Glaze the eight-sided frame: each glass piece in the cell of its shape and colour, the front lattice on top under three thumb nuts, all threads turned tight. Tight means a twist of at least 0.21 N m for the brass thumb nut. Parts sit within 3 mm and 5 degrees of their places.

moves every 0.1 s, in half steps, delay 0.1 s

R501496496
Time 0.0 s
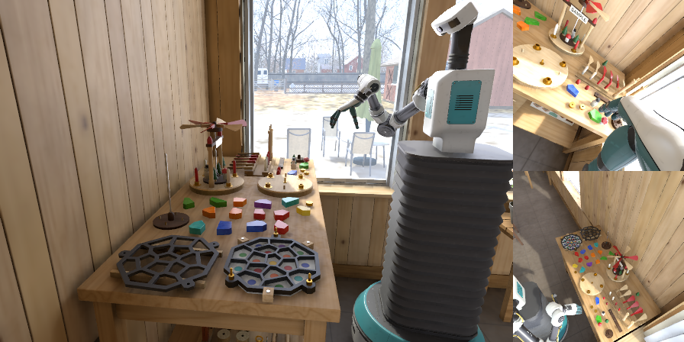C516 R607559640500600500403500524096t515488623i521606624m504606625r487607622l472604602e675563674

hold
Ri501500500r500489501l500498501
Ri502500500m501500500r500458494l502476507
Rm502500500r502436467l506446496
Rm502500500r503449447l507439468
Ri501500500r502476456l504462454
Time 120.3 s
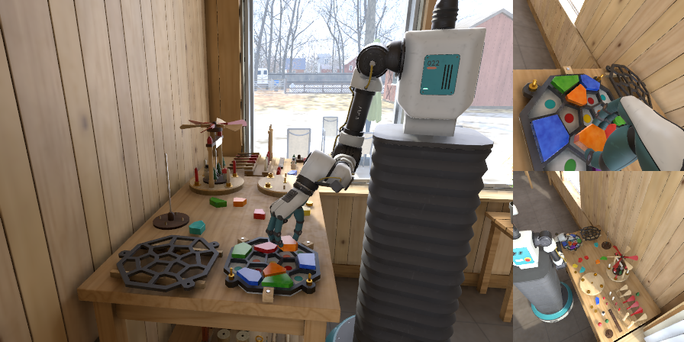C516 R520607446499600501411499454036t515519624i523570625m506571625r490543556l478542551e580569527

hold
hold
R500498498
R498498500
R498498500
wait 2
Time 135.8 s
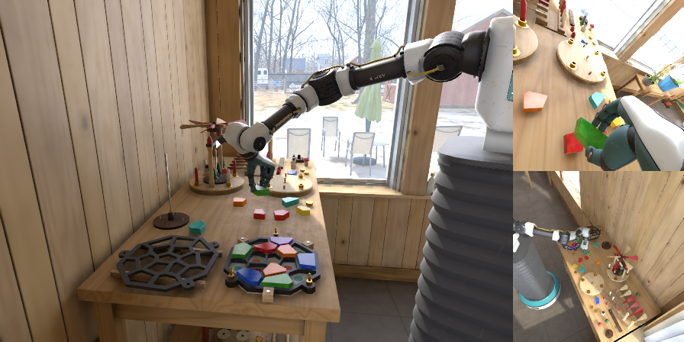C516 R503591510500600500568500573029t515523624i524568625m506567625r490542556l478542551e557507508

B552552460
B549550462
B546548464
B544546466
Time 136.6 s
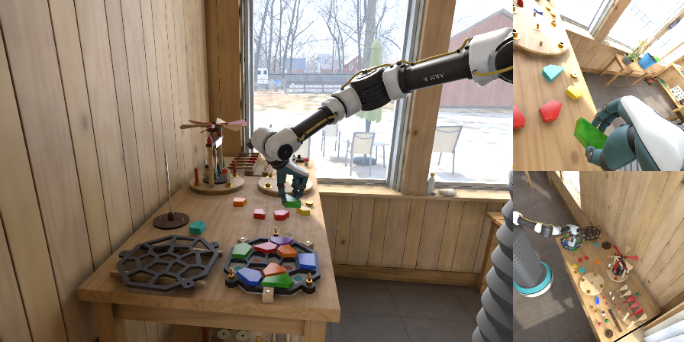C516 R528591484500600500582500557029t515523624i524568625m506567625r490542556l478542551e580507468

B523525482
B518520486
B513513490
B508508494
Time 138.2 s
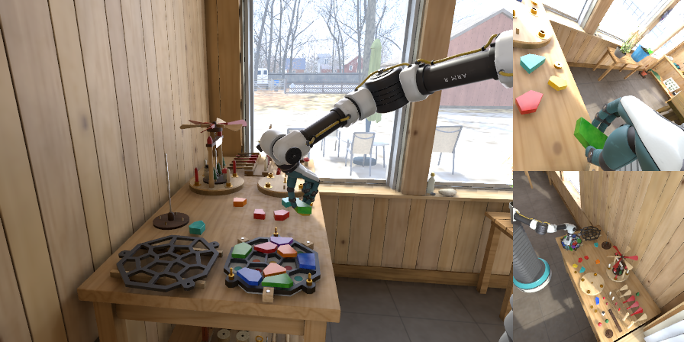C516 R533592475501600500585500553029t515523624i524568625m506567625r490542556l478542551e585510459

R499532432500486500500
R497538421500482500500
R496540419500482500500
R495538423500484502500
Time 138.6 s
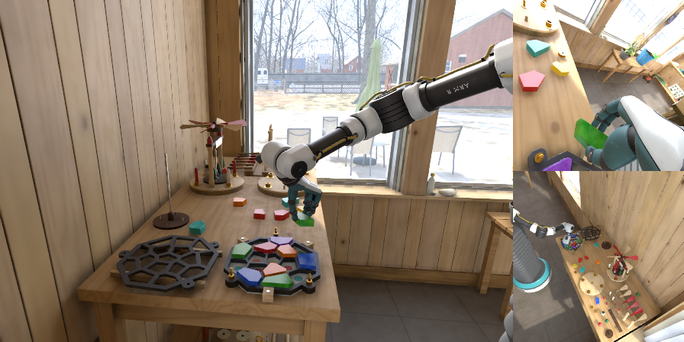C516 R532598465501600500580499560029t516523624i524567625m506567625r490542556l478542551e588522455

R497532434500488502500
R499522451500490500500
R499514467500494500500
R502506484500496500500
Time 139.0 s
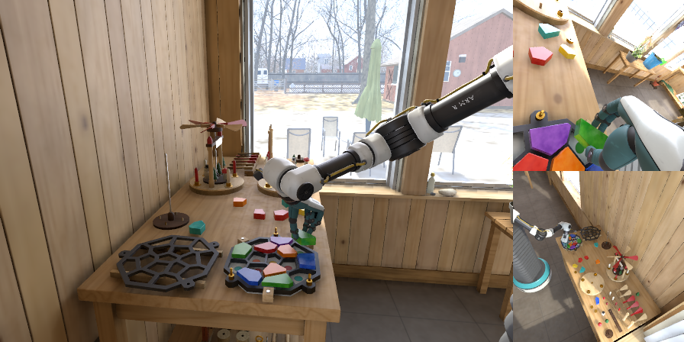C516 R531605451501600500574500567029t516523624i524567625m506567625r490542556l478542551e590539445

R501500494
hold
hold
hold
hold
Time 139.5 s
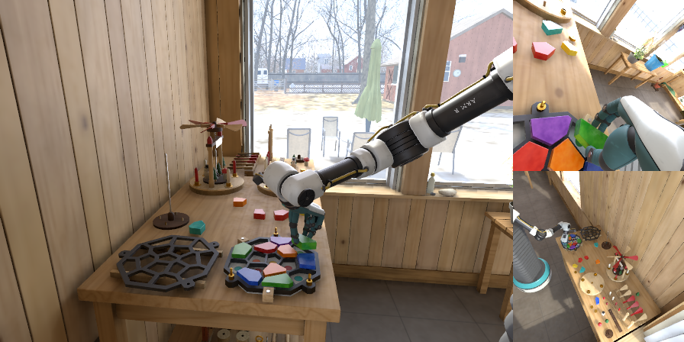C516 R531606450500600499573500568029t516523624i524567625m506567625r490542556l478542551e590539444

R500498500
hold
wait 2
R500498500502510502500
R500502500502518502500
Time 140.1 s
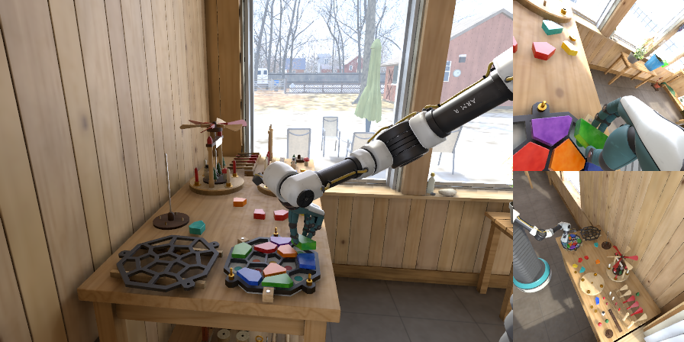C516 R531607450501600499573500568029t516523624i524567625m506567625r490542556l478542551e590540444

R500508500
R502512498502506500500
R502512498
R502508498t500515497m500492498r500501500
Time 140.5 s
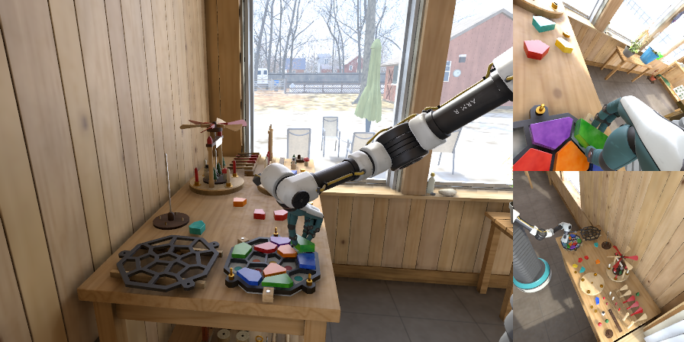C516 R531609451500600500579500562029t516523624i524567625m506567625r490542556l478542551e589541441

R502504498
R502502498
hold
hold
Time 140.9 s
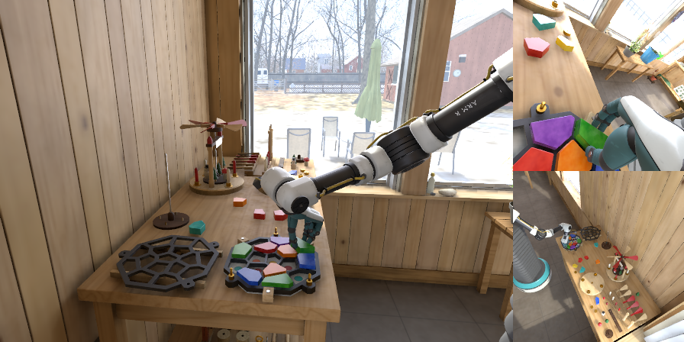C516 R531611451499600501579500562029t515523624i524567625m507567626r490543556l478542551e589542440

hold
R502496498t500511498i499496499m499494498
R502496498500502500500t500504499i500499499m500498499
Rt500499500i500501500m500501500
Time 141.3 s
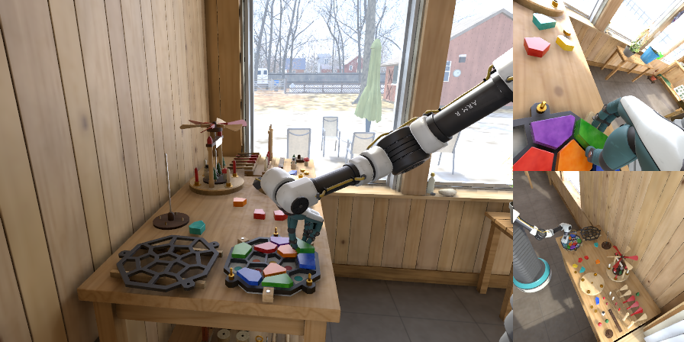C516 R531611451499600501579500561029t515523624i523567625m506567626r490543556l478542551e589543439

R502494498t500497500i500503500m500503500
R502488498t500495500i500505500m500505500
R502480500500498500500t500488500i500513500m500515499r500498503l500498504
R499476514500494500500t500491500m500512499l500499503
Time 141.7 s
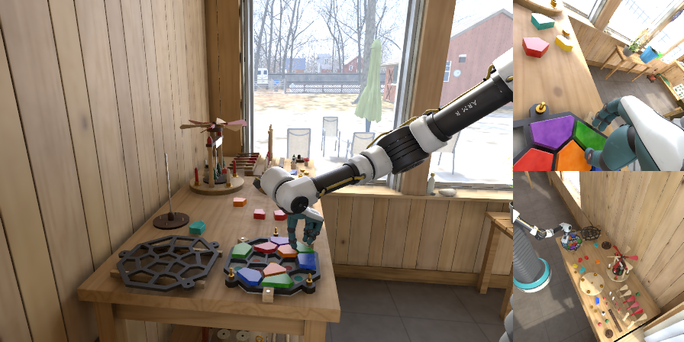C516 R531609451500600501579500561042t515517625i524573625m507574626r490543557l478541551e589542441

R497474530500490500500t500495500r500498507l501498506
R496478538500488500500r500500504l501499503
R497480532498490500500r500499503l500500502
R498488518r500500502l500500502
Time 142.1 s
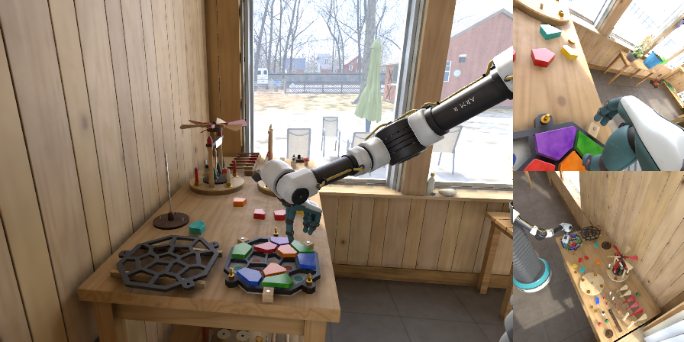C516 R530606456500600500575500566055t515512624i524581625m507582625r490541562l479539556e589538445

R501492506500498500500
Rr500500502
Rr500500502l500500502
hold
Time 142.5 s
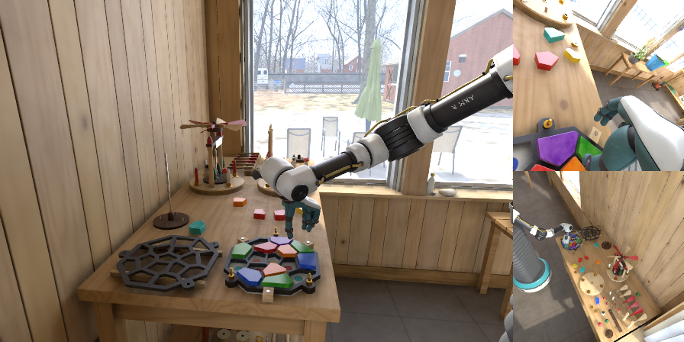C516 R530605458500600500574500567055t515512624i524581625m507582625r490541565l478539558e589536446

B501497495
B504489482
B507479464
B510470448
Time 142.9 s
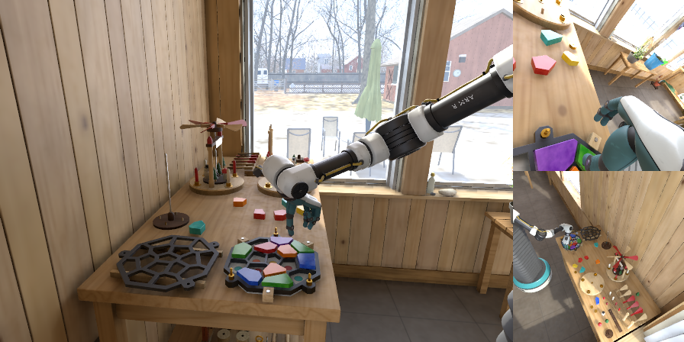C516 R531605463499600500576500565055t515512624i524581625m507582625r490541566l478540559e589536448

B512465440
B512465440
B510471451
B506481467
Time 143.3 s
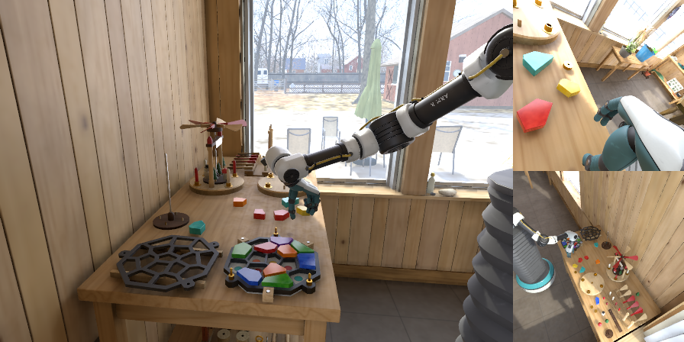C516 R538607496500600500587500550055t515512624i524581625m507582625r490541566l478540559e594536471

B503492486
hold
hold
hold
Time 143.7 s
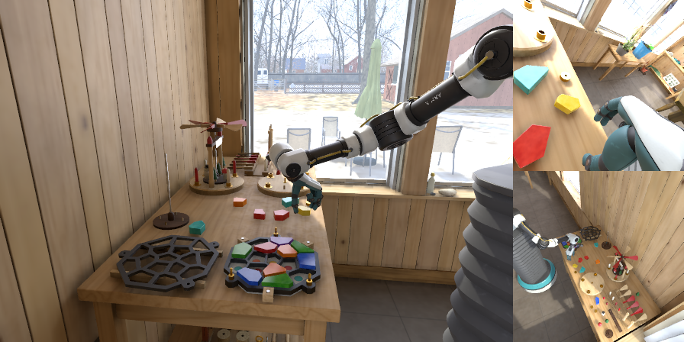C516 R540605498500600500588500548055t515512625i524581625m507582625r490541566l478540560e596536474

hold
hold
hold
hold
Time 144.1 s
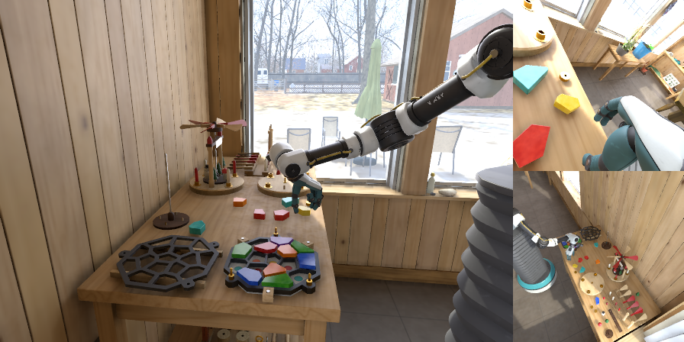C516 R540606499500600500588500548055t515512625i524581625m507582625r490541566l478540559e595536474

hold
R502494498
R505498513500496500500
R505500534500490500500
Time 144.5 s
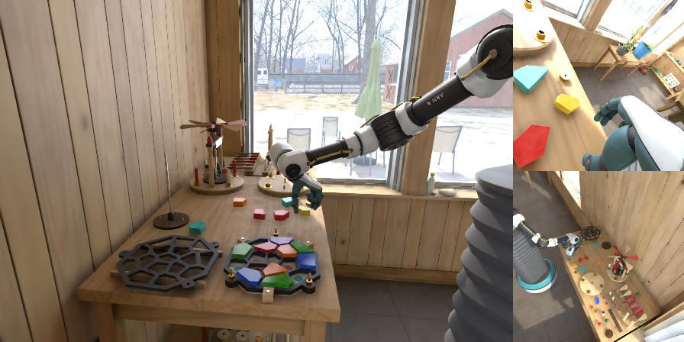C516 R540606500500600500588500548055t515512625i524581625m507582625r490541566l478540559e595536474

R510502558500482500500
R510502574500476500500
R513502577502476500500
R511502568502478500500
